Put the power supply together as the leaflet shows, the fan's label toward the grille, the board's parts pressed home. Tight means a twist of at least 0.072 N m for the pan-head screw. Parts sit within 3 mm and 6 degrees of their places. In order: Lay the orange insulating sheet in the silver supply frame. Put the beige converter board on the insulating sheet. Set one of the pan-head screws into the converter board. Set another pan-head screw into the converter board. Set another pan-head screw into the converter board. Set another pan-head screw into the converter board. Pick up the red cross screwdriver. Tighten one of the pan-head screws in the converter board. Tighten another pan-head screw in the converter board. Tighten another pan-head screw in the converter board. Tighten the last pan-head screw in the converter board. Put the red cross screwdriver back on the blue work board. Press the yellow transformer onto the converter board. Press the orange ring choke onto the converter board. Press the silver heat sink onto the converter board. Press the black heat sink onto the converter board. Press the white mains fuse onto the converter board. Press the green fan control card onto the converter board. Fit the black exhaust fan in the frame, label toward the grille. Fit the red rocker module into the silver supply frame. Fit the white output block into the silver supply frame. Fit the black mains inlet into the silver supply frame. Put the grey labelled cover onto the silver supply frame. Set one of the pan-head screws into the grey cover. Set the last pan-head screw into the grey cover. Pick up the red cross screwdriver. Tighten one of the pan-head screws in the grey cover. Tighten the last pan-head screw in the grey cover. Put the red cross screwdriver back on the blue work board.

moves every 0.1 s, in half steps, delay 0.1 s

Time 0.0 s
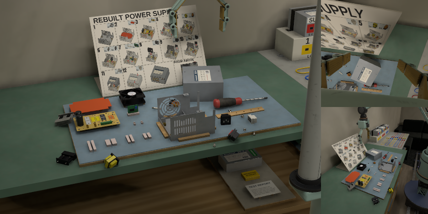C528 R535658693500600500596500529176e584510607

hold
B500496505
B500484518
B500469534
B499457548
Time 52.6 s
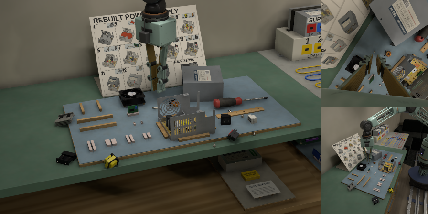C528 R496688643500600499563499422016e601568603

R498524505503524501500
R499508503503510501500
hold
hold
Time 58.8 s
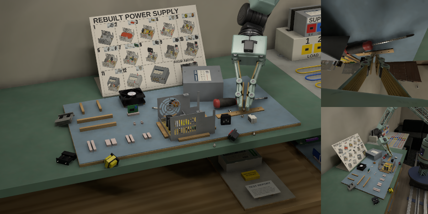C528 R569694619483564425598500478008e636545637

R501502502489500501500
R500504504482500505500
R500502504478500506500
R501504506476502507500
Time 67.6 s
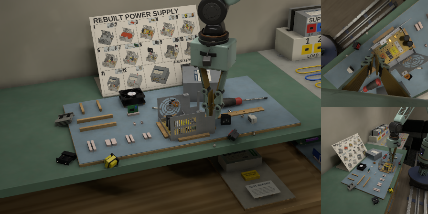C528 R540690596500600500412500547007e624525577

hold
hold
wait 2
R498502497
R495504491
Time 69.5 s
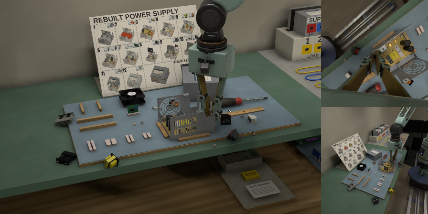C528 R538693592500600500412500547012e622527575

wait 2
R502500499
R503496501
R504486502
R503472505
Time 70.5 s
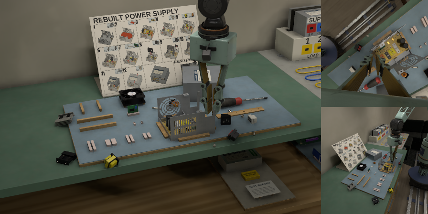C528 R540677595499600501412499548012e632517574

R500398468499530498500
R501424449499546498500
R502484435499556498500
R504544434499560498500
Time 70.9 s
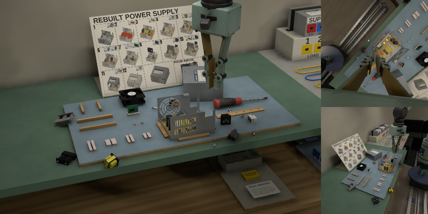C528 R540658586499600501428499569012e639510567

R503592441499554498500
R505610449499546498500
R505614460498536501500
R504608470498526501500
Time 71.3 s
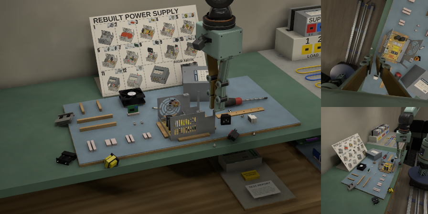C528 R541678574500600501460499592012e629518563

R504580482498516501500
R501552490498510501500
R502522496
hold
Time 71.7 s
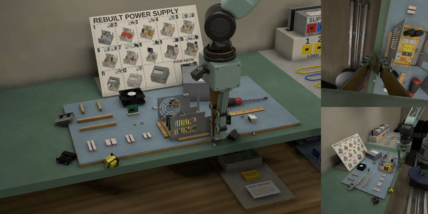C528 R542694571501600501471500596012e623524562

hold
hold
hold
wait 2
R500508500
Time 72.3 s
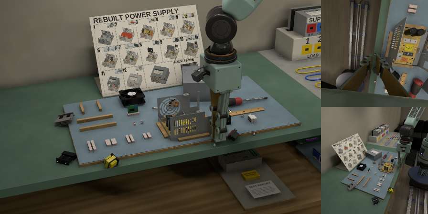C528 R542694570500600500471500596012e623524562

R498516501
R498522501
R500522500
R500516500
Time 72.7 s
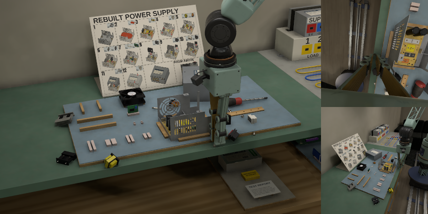C528 R542698571500600500471500596012e621526562

R500510500
hold
hold
hold
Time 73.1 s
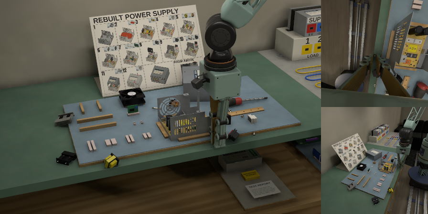C528 R542699571500600500471500596012e620527562

R500500500500500500487
hold
hold
hold
hold
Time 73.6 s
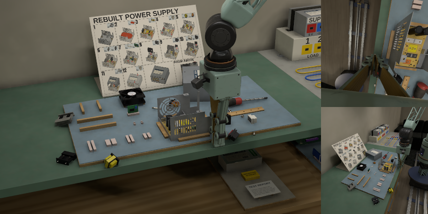C528 R542699571500600500471500596002e620527562

hold
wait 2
R500496500
R500488500
R501466502502496496500
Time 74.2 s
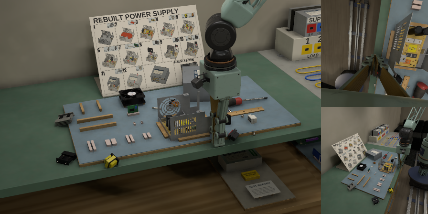C528 R542698571500600500471500596002e621526562

R505446504505490488500
R511432507508480474500
R517430513514472464500
R523446519522468458500
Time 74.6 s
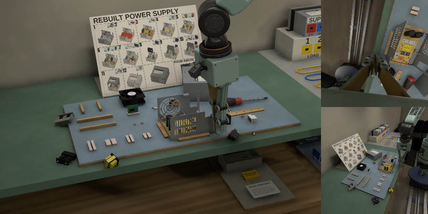C528 R544684572514599507457500590002e622524559

R524470521527464455500
R525496523530464455500
R527508524534464458500
R529520527536464461500
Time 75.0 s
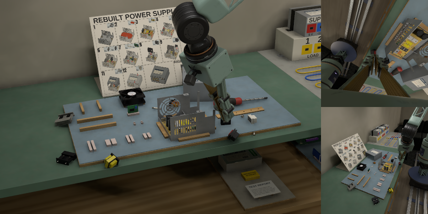C528 R550681577537587531435500576002e612535551

R527528528538462465500
R528534533541462467500
R529538534543462471500
R530540540544462473500
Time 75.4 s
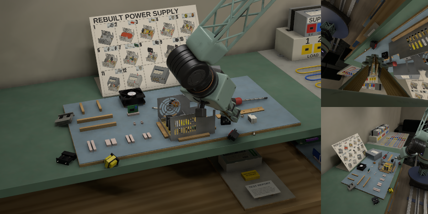C528 R556687585542565563417500556002e603549538

R530540540542464476500
R520536530531474485500
R509530516517486493500
R506520506
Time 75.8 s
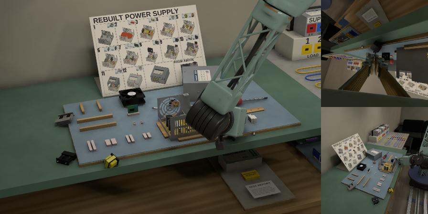C528 R560695591535544583408499539002e597561530

R501510502
hold
R500502500
hold
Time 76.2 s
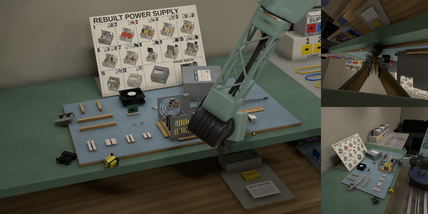C528 R560696591535544583408499539002e596561530

hold
R500500500500500500510
R500500500500500500508
hold
hold
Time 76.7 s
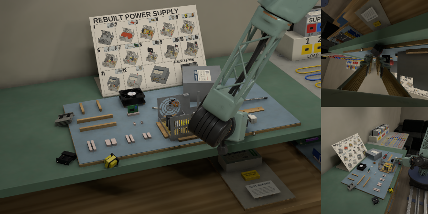C528 R560696591535544583408499539014e596561530

hold
hold
hold
hold
R500494500
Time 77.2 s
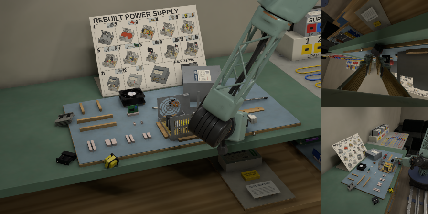C528 R560696591535544583408499539014e596561530

R500484500
R500462500
R500446500496500500500
R503456501477500508500
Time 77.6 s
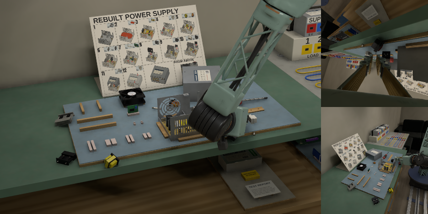C528 R560689591534545582408500539014e600555531

R502480503458500519500
R503490505447502523500
R501494502440502525500
R501494502439502526500
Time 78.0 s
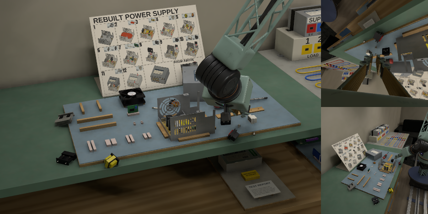C528 R561686592526574562408500539014e615532544

R500492500439500526500
R500496500439500526500
R500498500440502525503
R498506501444502523503
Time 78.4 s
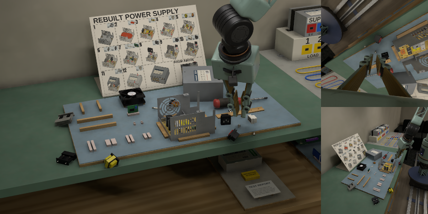C528 R561685591511596526408500539014e631516561

R498518501450500521503
R498526504463500516503
R498530504
R498526501
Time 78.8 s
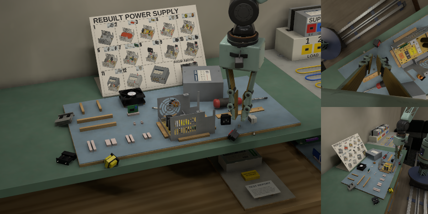C528 R560690592500600501408500539017e634515574

R500514500
hold
hold
hold
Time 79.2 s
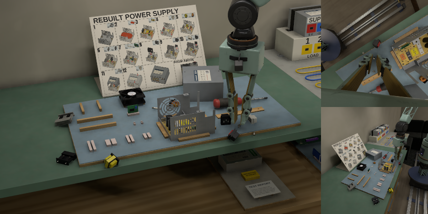C528 R560692592500600501408500539017e633516575

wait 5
R499508498
R499516498498498501500
R499522498
R499522498500498500500
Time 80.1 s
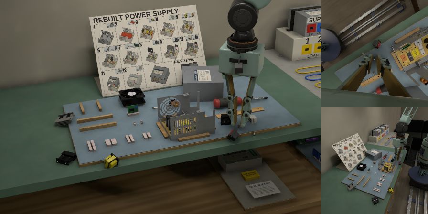C528 R560694592500600500408500538017e632517575

R499518498500498500500
R499512498
hold
hold
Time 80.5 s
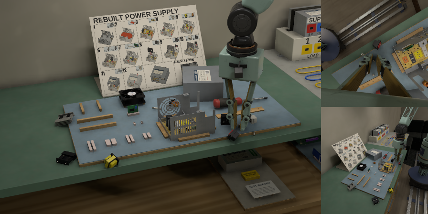C528 R560697591500600500407500537017e630519575

R500500500500500500490
hold
hold
hold
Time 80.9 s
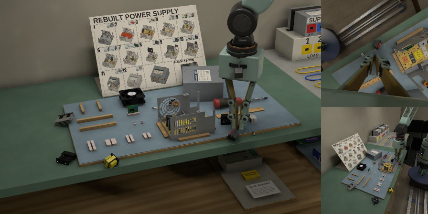C528 R560697591500600500407500537008e630519575

hold
R500500500500500500497
hold
hold
R500494500
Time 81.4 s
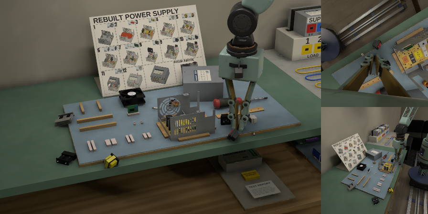C528 R560697591500600500407500537007e630519575

R501488502
R504492507
R507502512
R506508510
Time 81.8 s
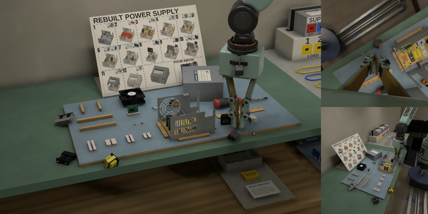C528 R561696593500600500407500537007e631518576

R502508503
hold
hold
hold
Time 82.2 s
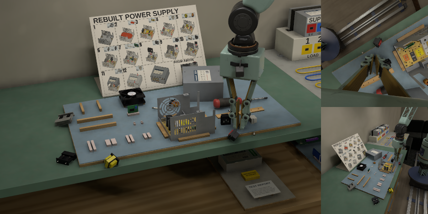C528 R561697593500600500407500537007e631518576

hold
R500500500500500500508
hold
hold
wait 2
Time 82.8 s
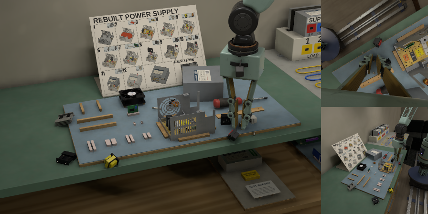C528 R561697593500600500407500537016e631518576

hold
R500496500
R501492497
R503484494
R505478493
